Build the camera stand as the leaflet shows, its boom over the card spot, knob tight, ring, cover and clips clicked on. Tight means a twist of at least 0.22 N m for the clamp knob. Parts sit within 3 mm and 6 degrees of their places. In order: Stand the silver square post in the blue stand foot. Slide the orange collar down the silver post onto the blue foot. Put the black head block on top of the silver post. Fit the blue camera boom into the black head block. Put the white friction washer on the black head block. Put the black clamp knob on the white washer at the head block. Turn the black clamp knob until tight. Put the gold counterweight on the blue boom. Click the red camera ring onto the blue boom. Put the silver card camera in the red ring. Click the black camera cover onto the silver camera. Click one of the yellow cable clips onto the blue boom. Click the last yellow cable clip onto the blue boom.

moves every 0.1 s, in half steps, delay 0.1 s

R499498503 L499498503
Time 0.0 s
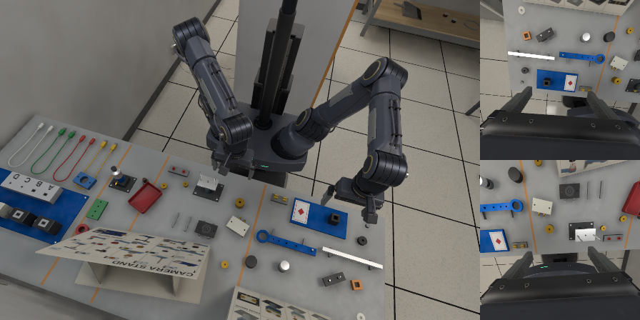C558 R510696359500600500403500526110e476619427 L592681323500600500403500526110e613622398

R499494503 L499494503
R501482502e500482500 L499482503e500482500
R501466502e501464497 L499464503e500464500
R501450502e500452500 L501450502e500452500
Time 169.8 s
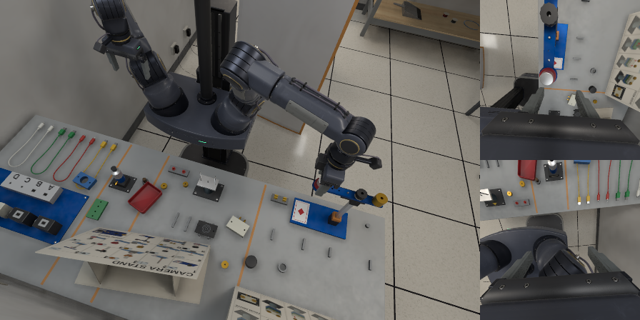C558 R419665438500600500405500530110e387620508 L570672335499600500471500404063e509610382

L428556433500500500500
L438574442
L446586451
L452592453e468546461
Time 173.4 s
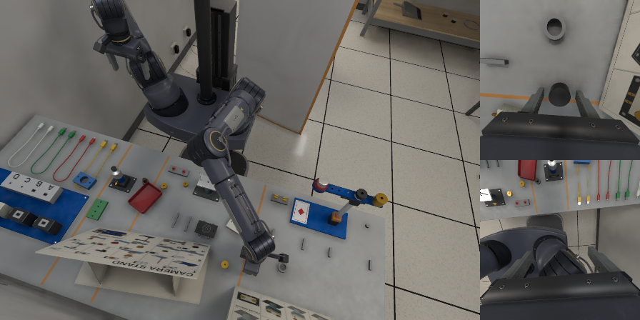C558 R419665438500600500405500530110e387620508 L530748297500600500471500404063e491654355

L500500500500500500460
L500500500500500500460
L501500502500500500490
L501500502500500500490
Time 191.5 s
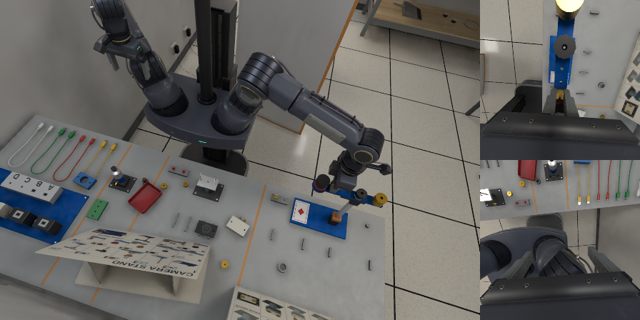C558 R419665438500600500405500530110e387620508 L590687343501600500470500404014e523610379

hold
hold
hold
L499498503500500500514
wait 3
L500498500
hold
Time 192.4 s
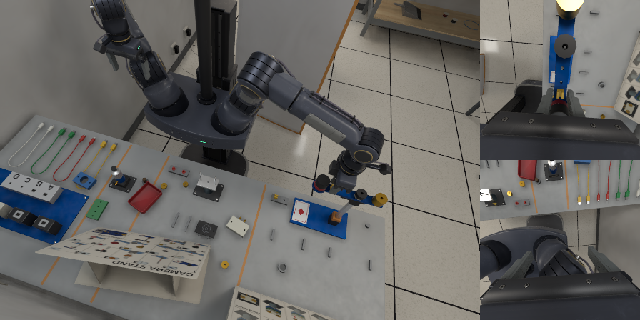C558 R419665438500600500405500530110e387619508 L590687343501600500470500404028e523610379

hold
hold
L499478503e494500502
L497454503e493494509
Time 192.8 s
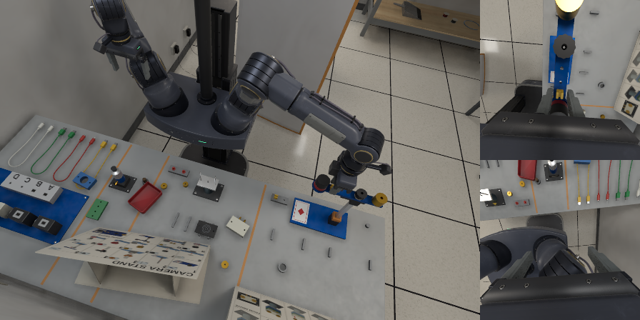C558 R419665438500600500405500530110e387620508 L590686343501600500471500404028e523610379

L485428506e486482523
L470418511
L445438519
L423470529
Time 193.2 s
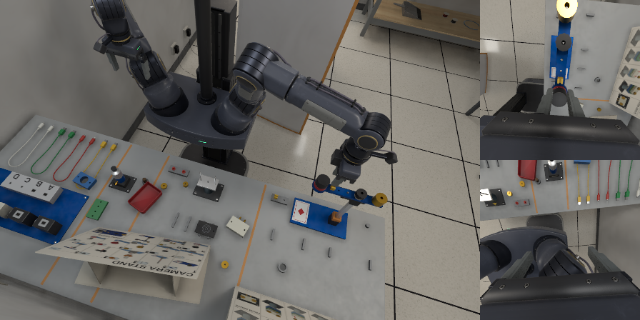C558 R419665438500600500405500530110e387619508 L584671344501600500470500404028e517606386

L410514534e423488539
L412546533e420500528
L422572531e432506518
L434584528e448508511
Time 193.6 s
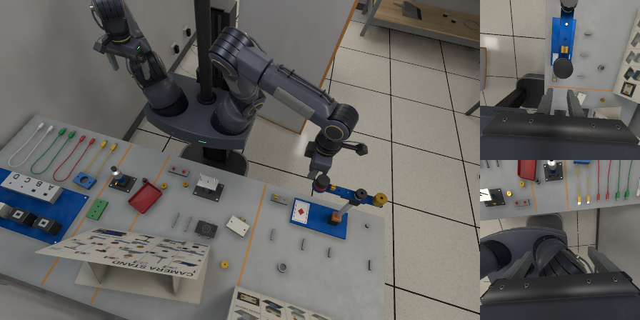C558 R419665438500600500405500530110e387619508 L568677350501600499470500404028e505604392

L450596526501502502500e466510502
L462602523
L476606519
L483610516
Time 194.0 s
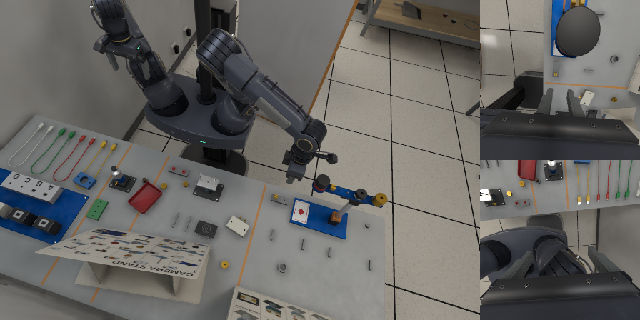C558 R419665438500600500405500530110e387620508 L558700356501600500470500405028e498607392

L493610514
L497608514e533522449
L499600513e536526447
L498584512e534526453
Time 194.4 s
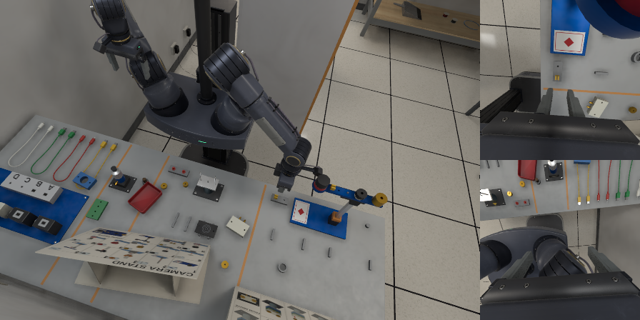C558 R419665438500600500405500530110e387620508 L556723358500600500470500405028e504611381

L499562507
L499540507
L500520504
hold
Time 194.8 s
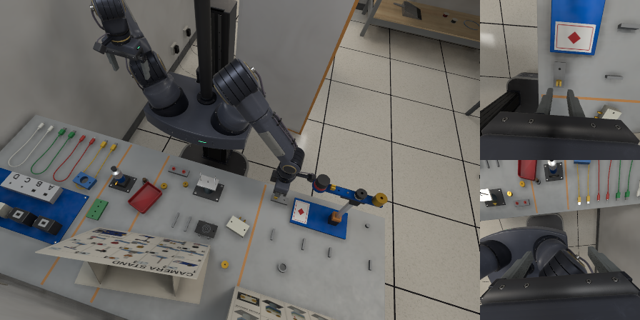C558 R419665438500600500405500530110e387620508 L556733360500600500470500405028e508614376

hold
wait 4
L501512502
L503528501
L503540503500498500500
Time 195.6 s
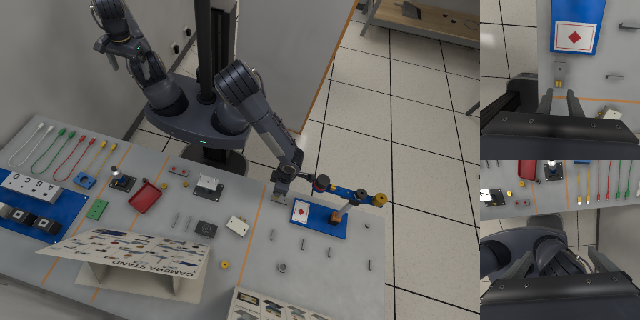C558 R419665438500600500405500530110e387619508 L556735360500600500470500405028e510616374

L503544503
L503540503
L503532501
L501524502
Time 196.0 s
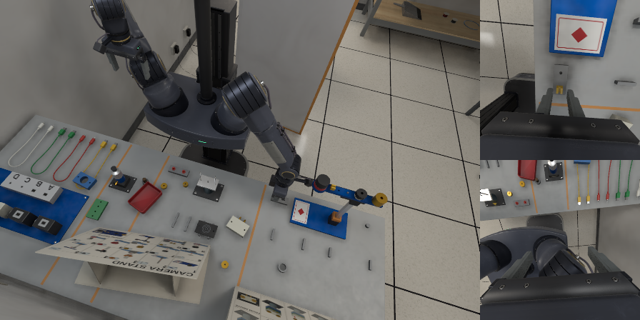C558 R419665438500600500405500530110e387620508 L557743360500600500470500404028e514619370

L499518503
L500508500
hold
hold
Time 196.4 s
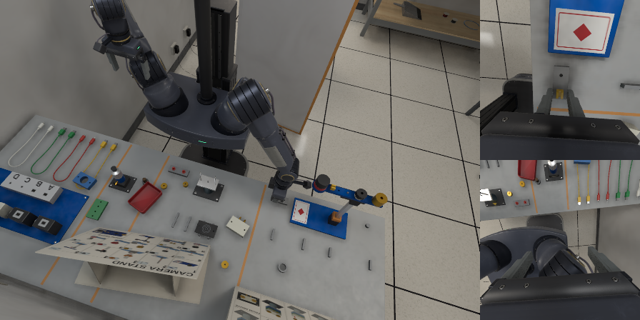C558 R419665438500600500405500530110e387619508 L557747360501600500470500404028e517621367

hold
L501500502501498502472
hold
L501498502500500500500
hold
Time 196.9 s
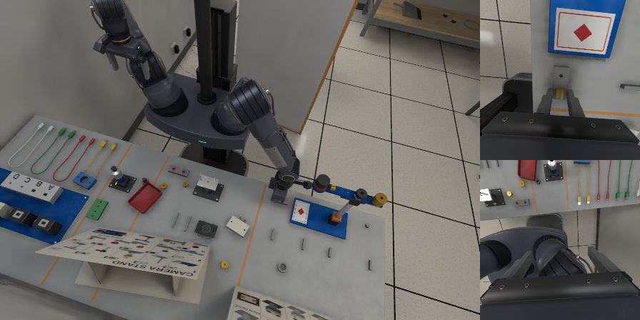C558 R419665438500600500405500530110e387619508 L557747360500600500471500404015e517621367

hold
hold
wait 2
L501482502500500500507
L501462502e476480521
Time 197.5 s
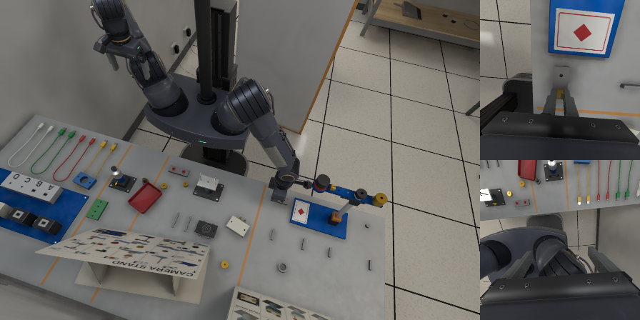C558 R419665438500600500405500530110e387619508 L557747360500600500471500404013e517621367

L501436502e464468537
L502420504e458460549
L504402505e456454560
L507396506500500500507e458458564
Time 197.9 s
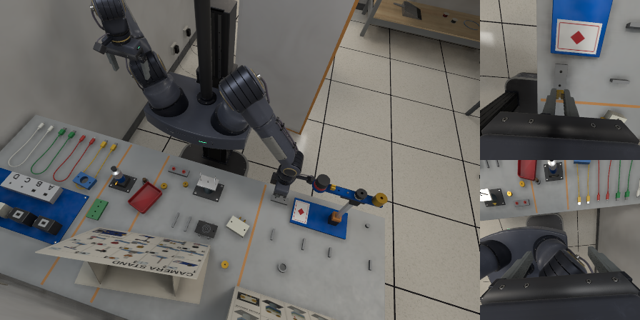C558 R419665438500600500405500530110e387620508 L557735360500600500471500404013e511615375

L511392506e460464563
L516392506e464472559
L519392505e469478550
L523394503
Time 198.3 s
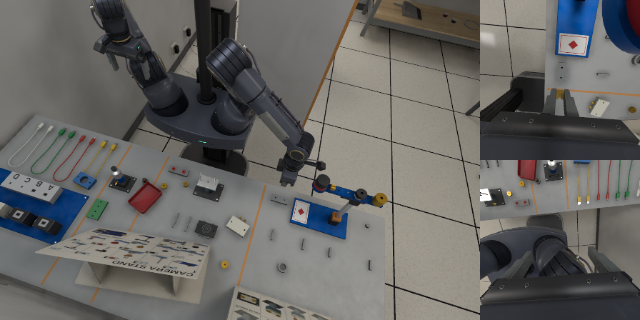C558 R419665438500600500405500530110e387620508 L560710361500600499471499404014e501606390

L528394499
L533394497502500499500
L540402492
L548406484
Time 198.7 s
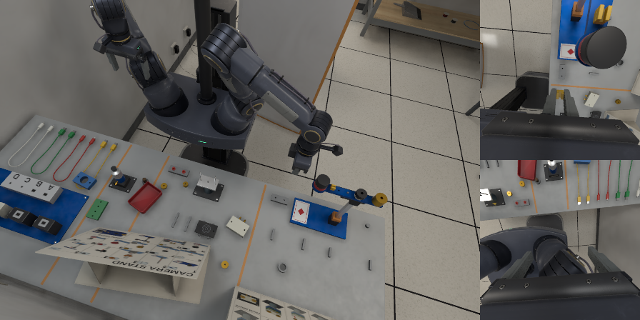C558 R419665438500600500405500530110e387620508 L565689361501600500471500404014e501603396

L560416472
L570432461
L578458449499500498500e573508462
L584480442e576518450
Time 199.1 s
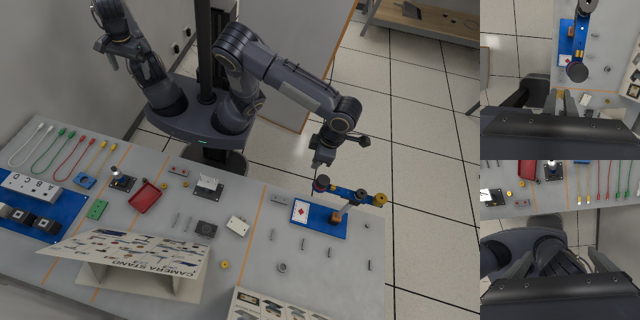C558 R419665438500600500405500530110e387620508 L578673354501600501471501404014e513603392

L576502444
L566514452
L546516465
L529514477
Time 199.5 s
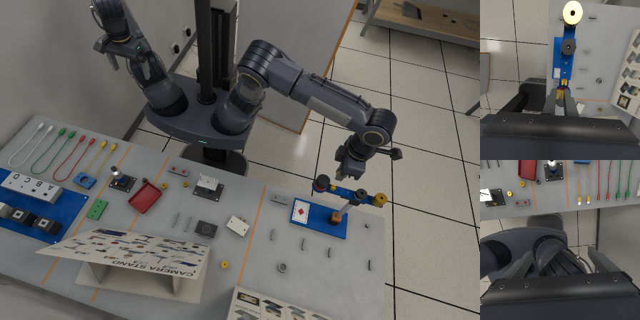C558 R419665438500600500405500530110e387620508 L593673343501600501471501404014e526608382

L512508488
hold
hold
hold
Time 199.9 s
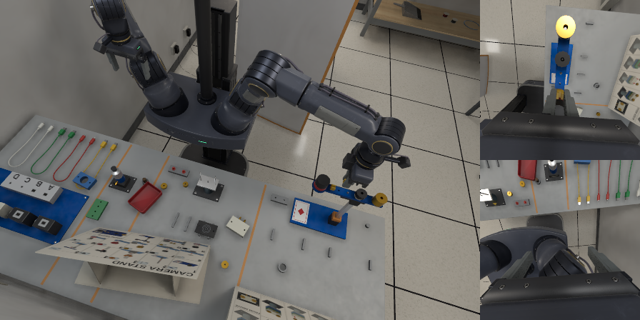C558 R419665438500600500405500530110e387620508 L595675341501600500471501404014e527610381

hold
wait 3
L500516500
L500532500
L501540502
